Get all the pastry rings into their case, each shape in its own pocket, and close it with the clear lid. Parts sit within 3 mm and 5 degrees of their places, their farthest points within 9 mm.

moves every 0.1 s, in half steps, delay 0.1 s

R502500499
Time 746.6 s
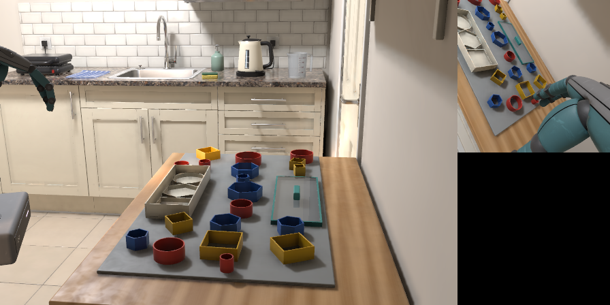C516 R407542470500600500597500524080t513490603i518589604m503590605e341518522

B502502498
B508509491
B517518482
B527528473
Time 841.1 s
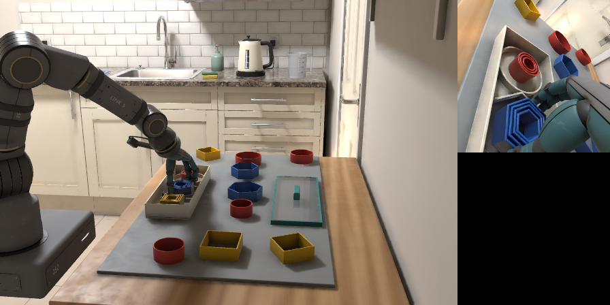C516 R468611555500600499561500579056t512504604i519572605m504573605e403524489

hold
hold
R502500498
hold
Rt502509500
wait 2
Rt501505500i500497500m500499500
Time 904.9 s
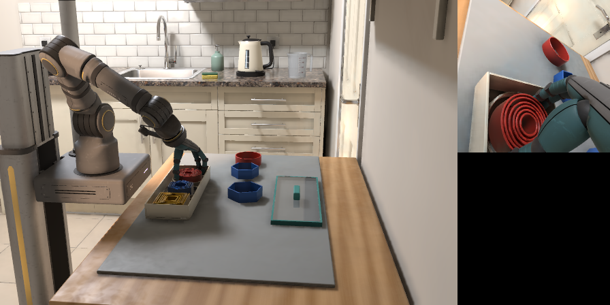C516 R471611577499600500573501568070t513499605i518583606m503581605e389532586

R507450507498498500500
R533448536496492497500i500502500
R563462565493484493500
R588480594491478489500t500499500
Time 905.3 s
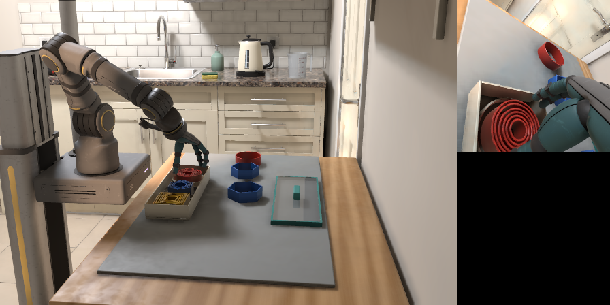C516 R472605578499600499573501569080t513493604i518587605m503586605e389530589

R602490606490474487500
R605496614490474485500
R607498616490474483500
R607500616490474483500
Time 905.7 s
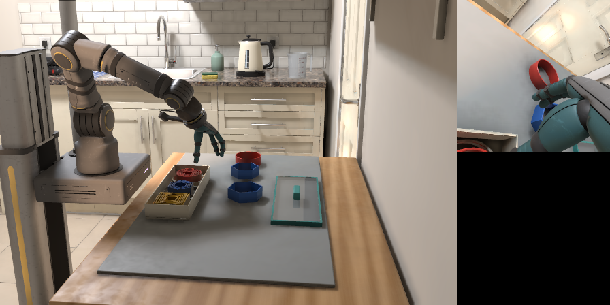C516 R488603594506600493563501578080t513492604i518587605m503587605e400529589

R605500614490474483500
R600500608492474485500
R591502597494476485500
R574508579494480487500
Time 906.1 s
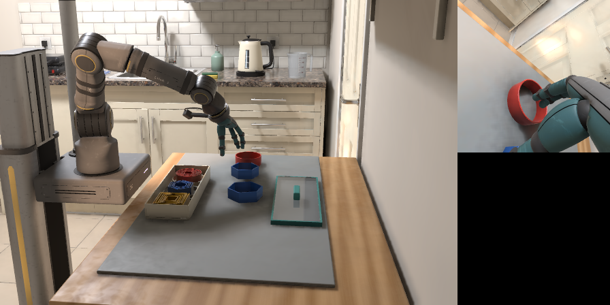C516 R504603611515598490551501586080t513492604i518587605m503587605e413532589

R556512559497486488500
R535512536
R519508520500496496500
hold
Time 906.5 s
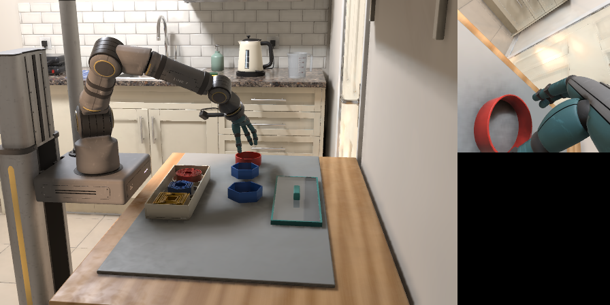C516 R513604620521597489545500589080t513492604i518587605m503587605e420534590

R502500502
hold
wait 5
R498502498t500497499i500502499m500503500
R498506498
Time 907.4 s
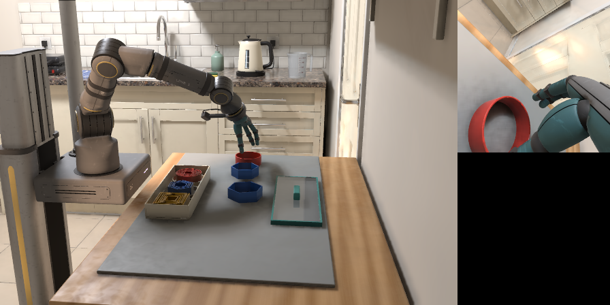C516 R513605621522597489544500590080t513492604i518587605m503587605e420534590

R498516498
R500524500
R500532500
R500534500
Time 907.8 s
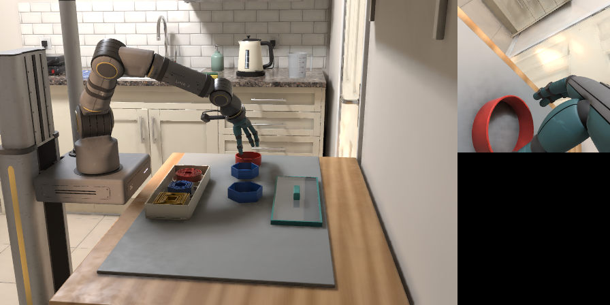C516 R513607621522597489544500590080t513489603i518589604m503589605e421535589

R500530498
R500522498
hold
R500506500
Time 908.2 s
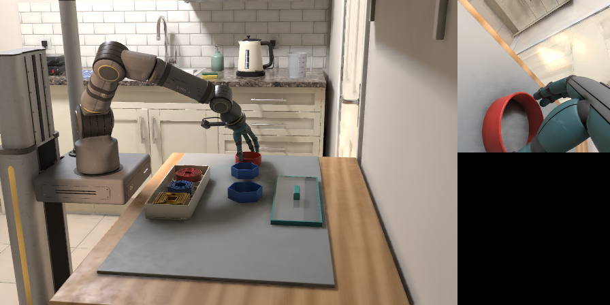C516 R513611621522597489544500590080t513489603i518589604m503590605e422537588

hold
hold
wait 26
Rt500508501i500493501m500497500
Rm500495500
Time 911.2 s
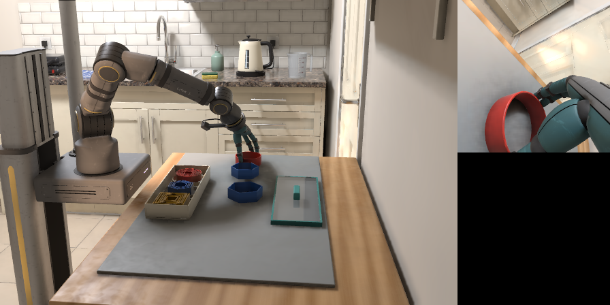C516 R513612621522597489544500590080t513489603i518589604m503590605e422537588

hold
Rt500502501i500499501m500495500
Rt500505501i500496501m501500500
Rt500509501i499492501m500499500
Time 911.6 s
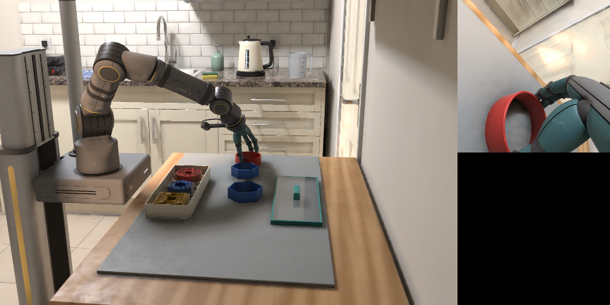C516 R513612621522597489544500590077t513495604i518584605m503585605e422537588

R500494500t500512501i499491501
R500474500m500498500
R498450496
R486428482500506500500t500508501i500493501m500499500
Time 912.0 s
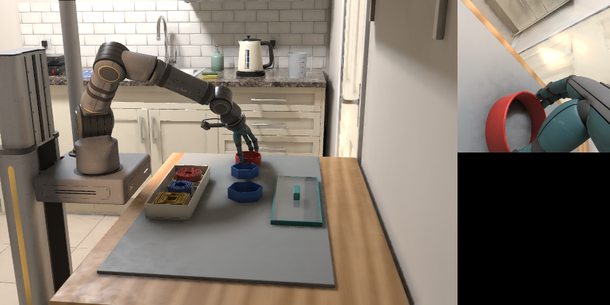C516 R513610621522597489544500590075t513496604i518584605m503584605e421536589

R467420464500514500500t500507501i500494501
R442436439500522500500t501506501i500495501m500500501
R419460419500526500500t501505501
R407484405500528500500t501504501
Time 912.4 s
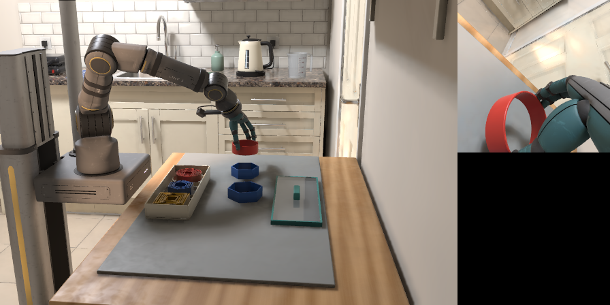C516 R508599615521597488551500586076t513496604i518584605m503585606e410529592

R401496400500528502500t500507501i500493501
R400500398500530502500t500510502i500492502m500498500
R398500398500530502500
R400500396500530502500i499492501
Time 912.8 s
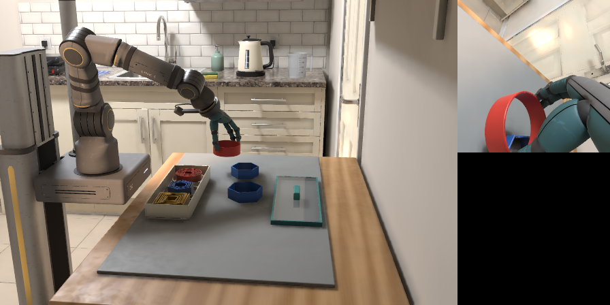C516 R495598602520597485561499579075t513496604i518583605m503585606e398527593

R400502398500530502500
R407504403500528500500
R417508416500524500500
R437516435500520500500
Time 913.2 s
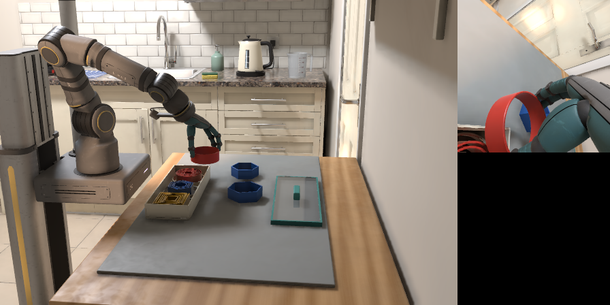C516 R478599585517597482574499567075t513496605i518583605m503584606e381527596

R456520453500516502500
R476518473
hold
hold
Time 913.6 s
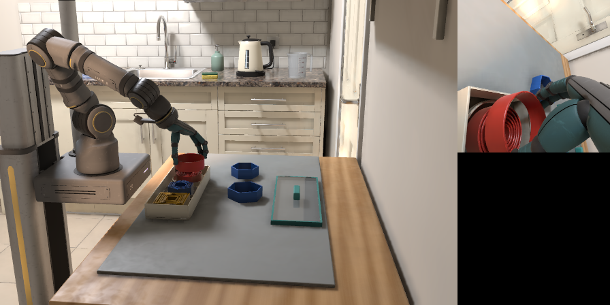C516 R471601578515597481579499561075t513496605i518583605m503584606e377528597

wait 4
R502500500
hold
hold
R502506502496500499500
R500514502494500497500
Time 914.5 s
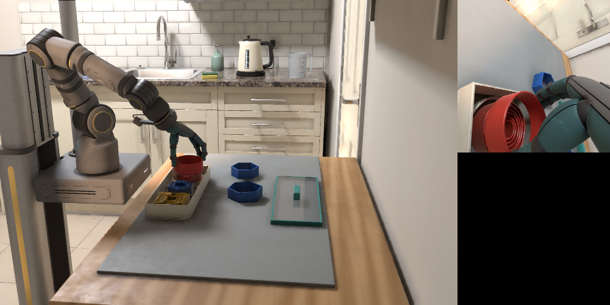C516 R471601578515597481579500561075t513496605i518583605m503584606e377528597

R500526502
R500534500
R500540500
R502542500
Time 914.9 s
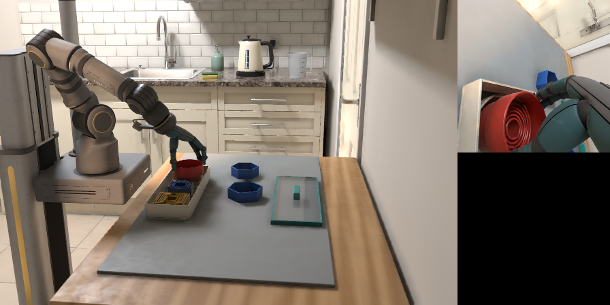C516 R470606578516596479579500561075t513496605i518583605m503584606e377528596

R502534500
R502524500
R500514500
hold
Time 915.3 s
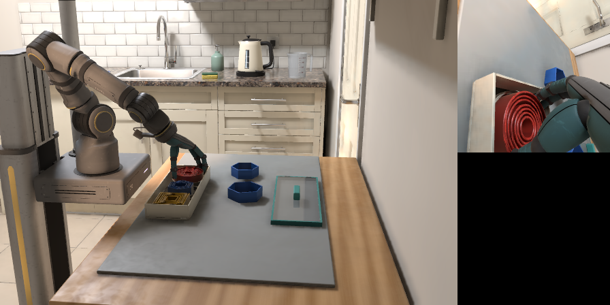C516 R471610578516596479579500561075t513496605i518583605m503584606e378529594

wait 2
Rt501507501i500494501
R502500500500498500500t500502500i500498500m500499500
Rt500499500i500501500m500501500
Rt500499500i500501500m500502500
